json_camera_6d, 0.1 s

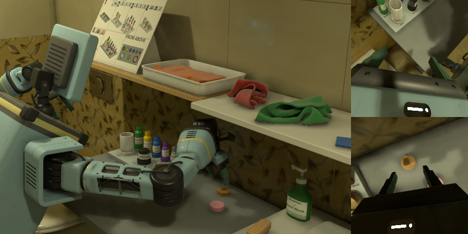R 154 215 1771, 26 85 46, 56 26 -79, 69. L -457 -19 2050, 59 80 8, -27 30 -91, 110. Base. Camera 832, 0 -95 -31
{"right": {"position": [0.154, 0.215, 1.771], "rotation": [0.784, -0.466, 0.410, 0.563, 0.256, -0.786], "gripper": 0.069}, "left": {"position": [-0.457, -0.019, 2.050], "rotation": [0.759, -0.518, -0.396, -0.275, 0.297, -0.915], "gripper": 0.110}, "base": [0.000, 0.000, 0.000]}

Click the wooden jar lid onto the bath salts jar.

{"right": {"position": [0.157, 0.222, 1.777], "rotation": [0.784, -0.467, 0.409, 0.563, 0.256, -0.786], "gripper": 0.066}, "left": {"position": [-0.457, -0.019, 2.050], "rotation": [0.759, -0.518, -0.396, -0.275, 0.297, -0.915], "gripper": 0.110}, "base": [0.000, 0.000, 0.000]}
